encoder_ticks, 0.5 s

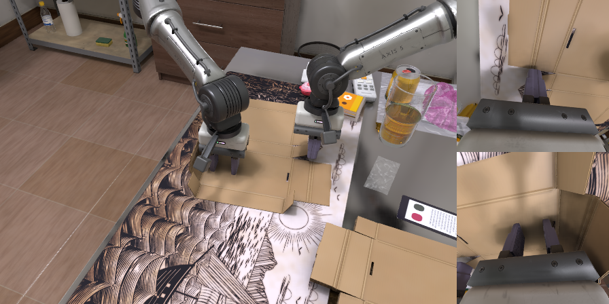R joints 81 9 -103 61 89 -74 -132, 622 -32 16, 0 0 -100, 9 -100 0, 36. L joints 96 29 -122 101 78 -58 -99, 535 145 29, 17 2 -99, 9 -100 -1, 0. Torso joints 237. Base. Camera 1160 152 605, -68 -22 -70, -31 95 0
2972,2152,880,2743,3062,1210,546,36,3136,2382,655,3194,2937,1385,921,0,237,0,0,2048

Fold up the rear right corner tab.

2969,2151,878,2745,3061,1213,549,36,3144,2353,676,3190,2958,1402,939,0,233,0,0,2048
